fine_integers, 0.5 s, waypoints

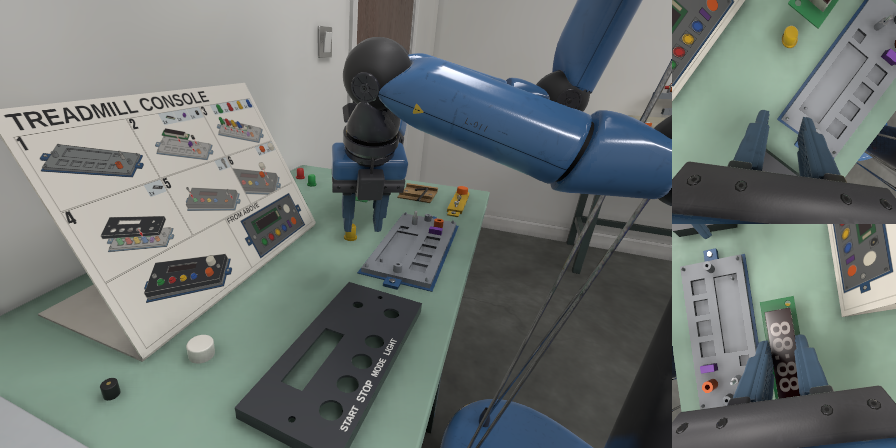R 457 -2 100, 0 44 -90, 100 1 0, 27. L 404 167 93, 15 -32 -94, -90 -44 1, 34. Base. Camera 223 675 328, 37 -83 -41, -91 -41 2
45704,-183,9974,-19596,-19811,-4576,2676,40418,16748,9265,24795,-15357,4433,3375,0,0,0

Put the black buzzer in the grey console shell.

37703,6687,7282,-19691,-19729,-4590,2092,45638,28104,9200,27296,-11819,4967,3375,-7,-1,0
